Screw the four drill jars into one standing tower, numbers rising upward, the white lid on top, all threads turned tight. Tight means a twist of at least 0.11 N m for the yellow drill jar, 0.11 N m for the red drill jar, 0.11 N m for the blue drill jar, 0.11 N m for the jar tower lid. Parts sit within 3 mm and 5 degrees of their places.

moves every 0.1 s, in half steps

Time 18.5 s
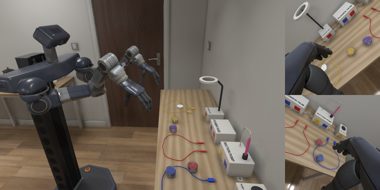C525 R491597432500600499596500472096t515488623i521606624m504606625r487607622l472604602e431593485 L509609538500600500404500528096t515512623i521394624m504394625r487393622l472396602e449606597

R497498499 L497498499
R497496499 L497494499
R497488499e502488499 L497486499e502488499
R497474497e500476500 L497476497e500476500
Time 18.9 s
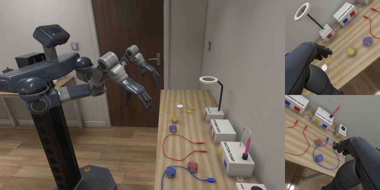C525 R491595432500600499596500472096t515488623i521606624m504606625r487607622l472604602e431592485 L509608538500600500404500528096t515512623i521394624m504394625r487393622l472396602e449605597

R495464498e502466499 L497464497e499466498
R495456498e501458497 L496454499e501458497
R497448499e501452497 L496446499e504452499
R497450499e503456497 L497450499e504456499
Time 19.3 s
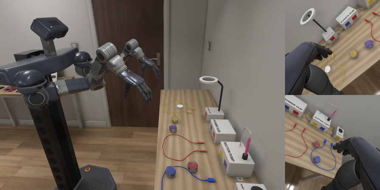C525 R491585432500600499596500472096t515488623i521606624m504606625r487607622l472604602e431583485 L509597538500600500404500528096t515512623i521394624m504394625r487393622l472396602e449595597

R497458499e501462497 L499458498e503460497
R497458499e501458497 L497456499e501458497
R497456499e500456500 L497456499e500458500
R495456498e500458500 L495456498e500458500
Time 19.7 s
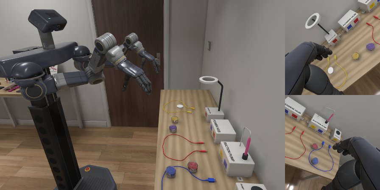C525 R491576432500600499596500472096t515488623i521606624m504606625r487607622l472604602e431573485 L509588538500600500404500528096t515512623i521394624m504394625r487393622l472396602e450586597

R496458499e502460499 L496456499e502458499
R497464499e501466497 L497464499e502466499
R497470499e501472497 L497470499e501472497
R497468497e500468500 L497466497e499468498
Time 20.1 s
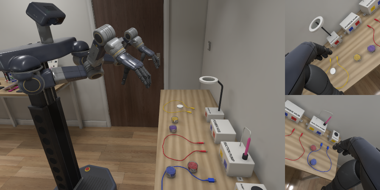C525 R491568432500600499596500472096t515488623i521606624m504606625r487607622l472604602e431565485 L509580538500600500404500528096t515512623i521394624m504394625r487393622l472396602e450578597

R497458497e500458500 L497456497e502458499
R496462499e500464500 L497462499e500464500
R496462499e501464497 L496462499e499464498
R497458499e501458497 L497456499e502458499
